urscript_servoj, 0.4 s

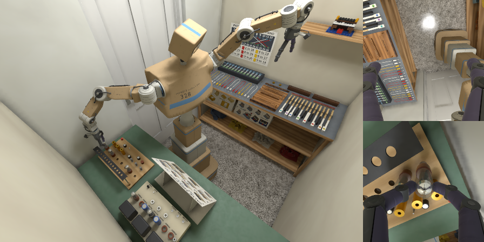R joints 89 142 -138 65 -44 19 -137, -241 -642 146, -1 0 -100, -93 37 1, 21, tips 0 -18 144, 0 20 145. L joints 147 2 146 43 -45 114 -163, 387 435 696, 0 0 -100, 0 -100 0, 126, tips 0 75 146, 0 -74 147. Torso joints 675. Base. Camera 796 -578 1227, -56 37 -74, 61 79 -7
servoj([1.5450, 2.4737, -2.4145, 1.1332, -0.7643, 0.3402, -2.3909]) # right
rq_move(212) # right
set_thumb([0.000, -0.018, 0.144]) # right
set_index([0.000, 0.020, 0.145]) # right
servoj([2.5647, 0.0328, 2.5430, 0.7539, -0.7822, 1.9883, -2.8411]) # left
rq_move(0) # left
set_thumb([0.000, 0.075, 0.146]) # left
set_index([0.000, -0.074, 0.147]) # left
set_torso([0.675])
set_base([0.000, 0.000, 0.0000])

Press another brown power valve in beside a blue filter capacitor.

servoj([1.3220, 2.5443, -2.2116, 1.2967, -0.8488, 0.3927, -2.3582]) # right
rq_move(241) # right
set_thumb([0.000, 0.017, 0.123]) # right
set_index([0.000, -0.030, 0.109]) # right
servoj([2.5658, 0.0307, 2.5459, 0.7597, -0.7874, 1.9849, -2.8438]) # left
set_torso([0.676])
set_base([0.000, 0.000, 0.0001])
